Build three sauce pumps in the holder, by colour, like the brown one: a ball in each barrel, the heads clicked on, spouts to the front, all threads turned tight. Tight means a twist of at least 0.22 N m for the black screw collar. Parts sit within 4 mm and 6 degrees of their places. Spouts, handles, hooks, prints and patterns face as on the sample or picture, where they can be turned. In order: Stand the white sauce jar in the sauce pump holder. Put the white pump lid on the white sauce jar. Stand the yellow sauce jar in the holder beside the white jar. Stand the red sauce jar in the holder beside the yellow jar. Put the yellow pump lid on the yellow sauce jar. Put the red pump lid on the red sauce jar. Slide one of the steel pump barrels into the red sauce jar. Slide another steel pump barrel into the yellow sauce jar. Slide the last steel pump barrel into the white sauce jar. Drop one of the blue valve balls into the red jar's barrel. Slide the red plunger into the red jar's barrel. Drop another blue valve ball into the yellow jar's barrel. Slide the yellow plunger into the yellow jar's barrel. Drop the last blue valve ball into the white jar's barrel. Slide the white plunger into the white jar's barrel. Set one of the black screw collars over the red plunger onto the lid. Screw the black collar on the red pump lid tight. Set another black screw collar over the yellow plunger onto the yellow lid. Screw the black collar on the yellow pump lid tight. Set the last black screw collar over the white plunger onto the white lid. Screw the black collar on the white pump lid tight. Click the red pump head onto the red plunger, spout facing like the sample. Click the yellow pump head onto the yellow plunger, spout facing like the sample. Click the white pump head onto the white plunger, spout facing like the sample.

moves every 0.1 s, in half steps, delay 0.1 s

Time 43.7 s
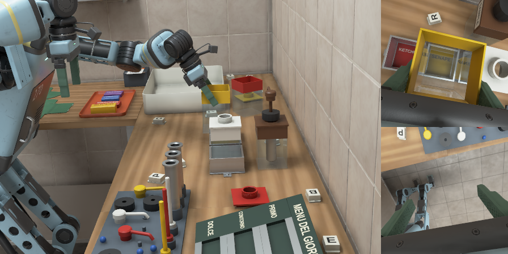C519 R420588583500600500497500400110e359552540 L516624671550587498497500400090e442597730

L527520499
L529528498
L522530498
L513528501501500498500
L502526501
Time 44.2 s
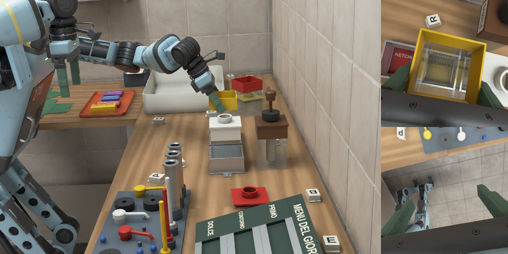C519 R420588583500600500497500400110e359552540 L522632671550586499497501400090e441598725

L498532501
L500538500
L500540500
L499532498
L498526499
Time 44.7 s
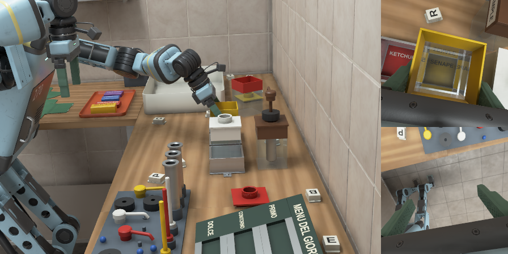C519 R420588583500600500497500400110e359552540 L522641671551586499497501400090e440603725

L498520501
hold
L500502500
hold
hold
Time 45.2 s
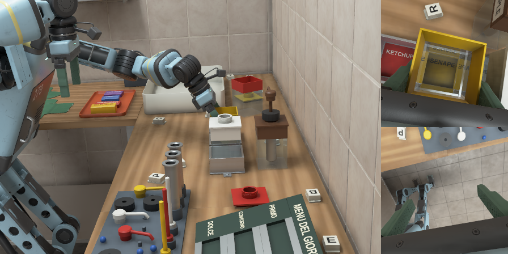C519 R420588583500600500497500400110e359552540 L522644671551586499497501400090e440604725

L500500500500500500510
L500500500500500500507
hold
hold
L500498500
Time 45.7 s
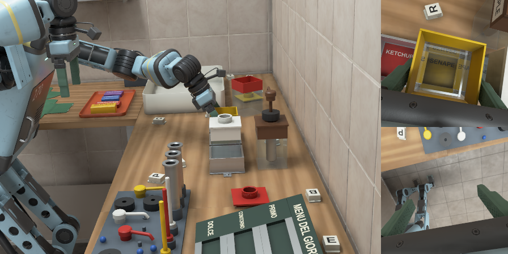C519 R420588583500600500497500400110e359552540 L522644671551586499497501400097e440604725

L500484500
L500464500
L499436504499500502500
L495418512499500504513e514456513
L481432543499496511500e515470544
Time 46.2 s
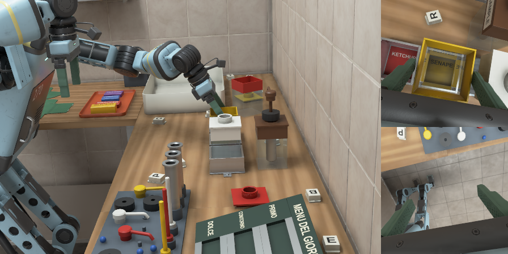C519 R420587583500600500497500400110e359552540 L521631672550587499497501400098e441598727

L466456576499494517500
L461470595499494519500
L457472598499494519500
L457474596500494521500
L457476598500494521500
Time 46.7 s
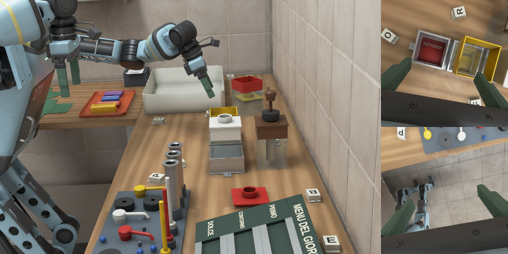C519 R420588583500600500497500400110e359552540 L511621695535594500503499400110e443599748

L457476598500494521500e494490581
L456474600500492521500e491470592
L457472598499492519500e486456596
L457474598499494519500e480450595
L455474598498494521500e474446591
